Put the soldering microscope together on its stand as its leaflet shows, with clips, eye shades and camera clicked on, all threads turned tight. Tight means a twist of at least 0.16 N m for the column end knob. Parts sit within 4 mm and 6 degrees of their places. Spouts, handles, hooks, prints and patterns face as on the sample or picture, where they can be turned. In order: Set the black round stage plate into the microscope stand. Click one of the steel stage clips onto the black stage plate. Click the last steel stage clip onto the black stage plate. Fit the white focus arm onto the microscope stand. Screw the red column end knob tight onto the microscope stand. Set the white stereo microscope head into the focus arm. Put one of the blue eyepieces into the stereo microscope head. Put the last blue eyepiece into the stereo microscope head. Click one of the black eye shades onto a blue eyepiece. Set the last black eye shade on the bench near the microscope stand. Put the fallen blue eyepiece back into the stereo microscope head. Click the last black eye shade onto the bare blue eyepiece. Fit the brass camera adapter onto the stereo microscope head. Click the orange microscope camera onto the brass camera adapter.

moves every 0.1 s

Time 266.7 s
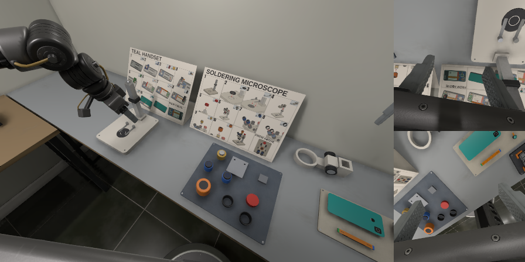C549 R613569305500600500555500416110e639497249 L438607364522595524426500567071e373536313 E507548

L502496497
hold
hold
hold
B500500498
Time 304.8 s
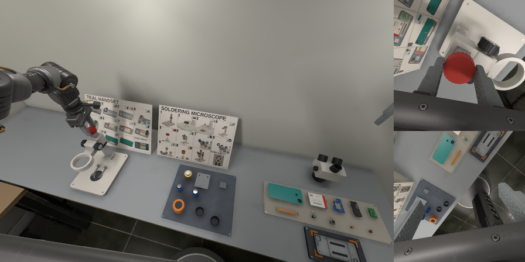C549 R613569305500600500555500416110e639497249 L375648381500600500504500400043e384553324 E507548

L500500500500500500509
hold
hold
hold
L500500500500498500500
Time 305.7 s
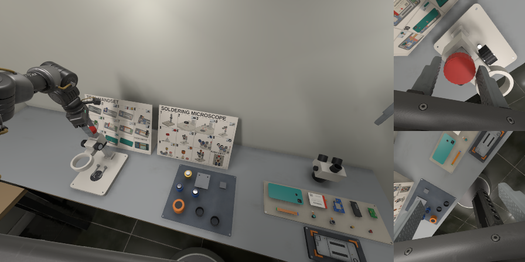C549 R613569305500600500555500416110e639497249 L375649381499600500535500406052e384556324 E507548

L500500499500438500500
L500500499500438500500
L500500500500439500500
L500500500500439500500
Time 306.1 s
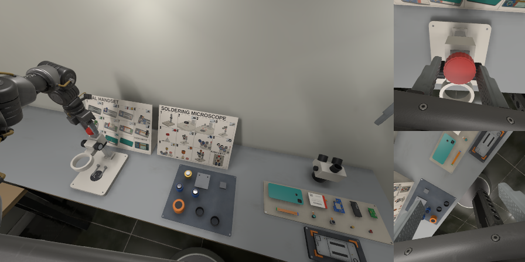C549 R613569305500600500555500416110e639497249 L375649381500600500592500460052e385560324 E507548

L500500500500438500500
L500500500500439500500e501502501
L500500500500439500500
L500499500500438500500e500498500
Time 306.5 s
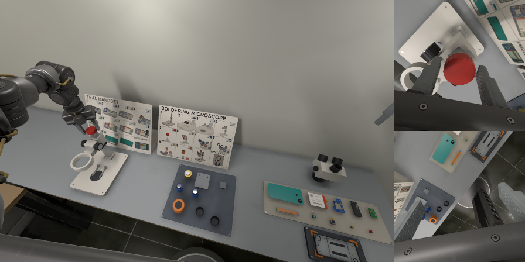C549 R613569305500600500555500416110e639497249 L375649381500600499588500547052e385561324 E507548

L500500499500438500500
L500500500500438500500e500499499
L500500500500438500500
L500499500500439500500e499498499
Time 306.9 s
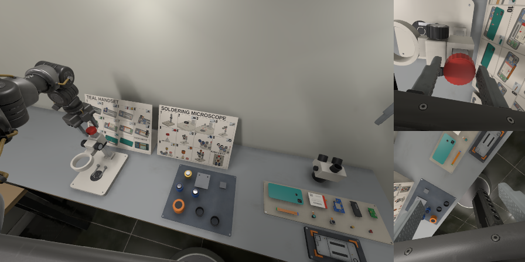C549 R613569305500600500555500416110e639497249 L375649381500600500528500596052e385562324 E507548

L501500499500438500500
L500500500500439500500e499499499
L500500500500438500500
L500500500500439500500e499498499
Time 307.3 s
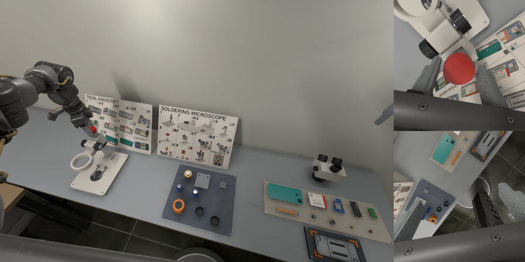C549 R613569305500600500555500416110e639497249 L375649381500600500450500587052e385562324 E507548

L500500500500438500500
L500500500500439500500e499499499
L500500500500438500500e499498499
L500500499500438500500
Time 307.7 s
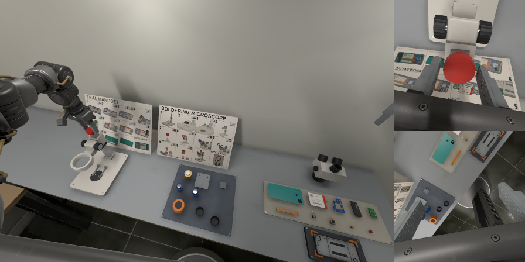C549 R613569305500600500555500416110e639497249 L375649381500600500403500525052e384562324 E507548

L500499499500438500500e499500499
L500499499500438500500e500500499
L500500500500438500500e501497500
L500500500501440500500
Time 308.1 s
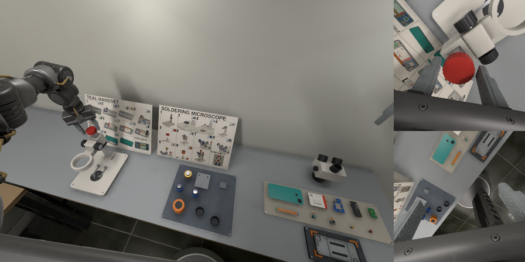C549 R613569305500600500555500416110e639497249 L375649381500600500416500446052e384562324 E507548

L501500501501457500500
L500500500500478500500
hold
L500500500500500500497
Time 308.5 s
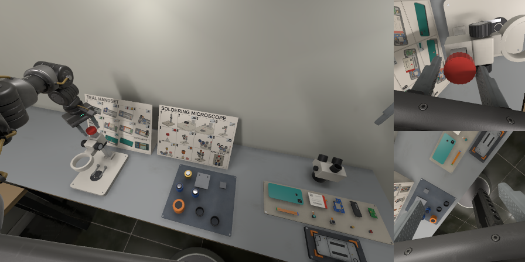C549 R613569305500600500555500416110e639497249 L375649381500600501442500419052e384562324 E507548

hold
L500500499500500500497
hold
L500500499500500500497
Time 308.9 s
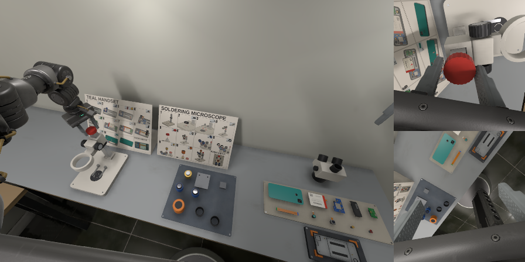C549 R613569305500600500555500416110e639497249 L375649381500600500442500419047e384562323 E507548

hold
L500499500500500500497
hold
L500499500500501500500
L500499500500518500500
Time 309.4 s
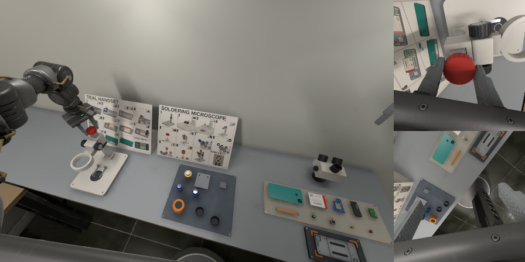C549 R613569305500600500555500416110e639497249 L375649381500600500442500419043e384562323 E507548

L500500500500540500500
L500500500500557500500
L500500500500562500500
L500500500500563500500e499489501
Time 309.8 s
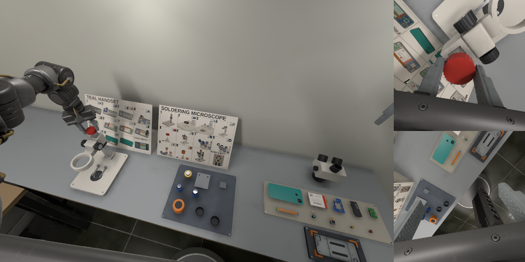C549 R613569305500600500555500416110e639497249 L375649381500600501405500468043e384561323 E507548

L500500500500563500500
L500500500500563500500
L500500500500563500500
L500500500500563500500
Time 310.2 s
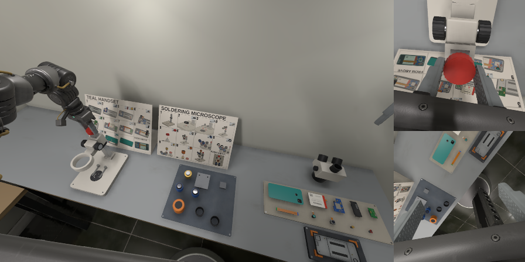C549 R613569305500600500555500416110e639497249 L375649381501600501412500547043e384557323 E507548

L500500500500563500500e502497501
L500500500500563500500e502501502
L500500500500563500500
L500500500500562500500e502499502
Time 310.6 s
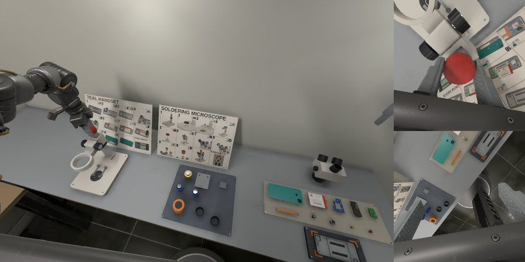C549 R613569305500600500555500416110e639497249 L375649381501600500474500597043e384556324 E507548

L500500500500563501500e501502502
L500500500500563500500
L500500500500563500500e501501501
L500500500500563500500e501501500
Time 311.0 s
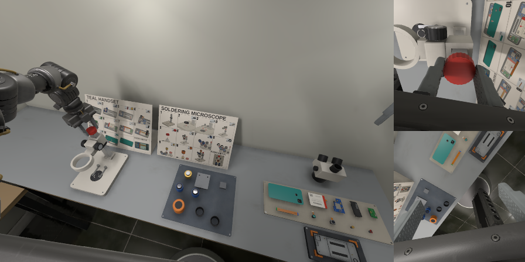C549 R613569305500600500555500416110e639497249 L375649381501600499553500585043e385556324 E507548

L500500500500562500500
L500500500500563500500e501500499
L500500500500563500500e500501501
L500500500500563500500e500501499
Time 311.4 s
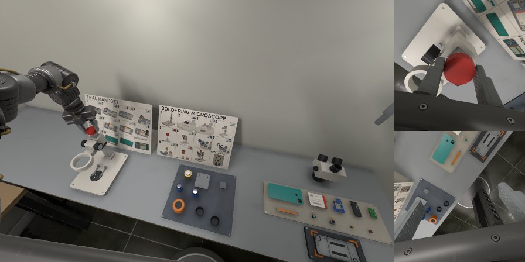C549 R613569305500600500555500416110e639497249 L375649381500600499598500520043e385556324 E507548

L500500500500563500500e500500499
L500500500500563500500
L500500500500562500500e499502499
L500500500500563500500
